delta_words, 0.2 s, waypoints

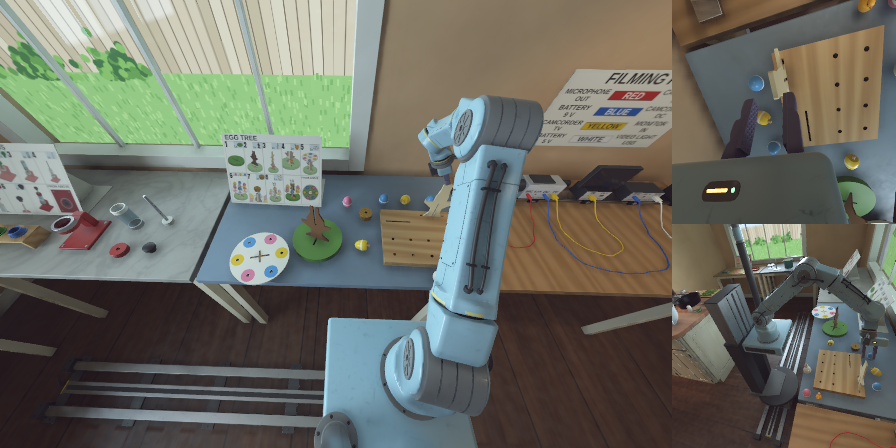R 395 540 604, 50 86 -4, -7 -1 -100, 30. Base. Head 2 53. Camera 775, 0 80 61, 100 0 0

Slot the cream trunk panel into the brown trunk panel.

R down 7 tipaway 0 E500500
